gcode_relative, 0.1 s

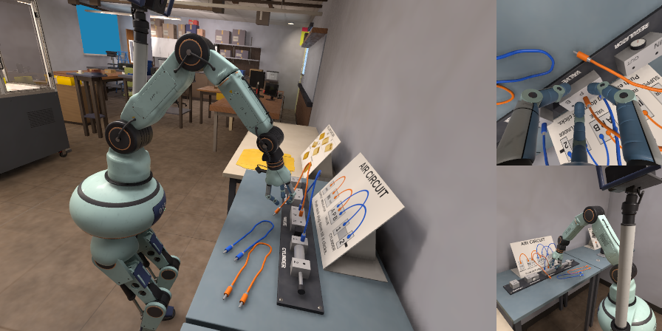R 552 -74 104, 32 8 -94, 90 28 33, 30, tips 0 -23 147, 20 11 147, -20 12 147. Base. Camera 351 -835 572, 7 91 -41, 99 -3 10

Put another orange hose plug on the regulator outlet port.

G91 G1 X-5.3 Y15.4 Z-5.7 A-1.0 B3.6 C1.1 S30.4
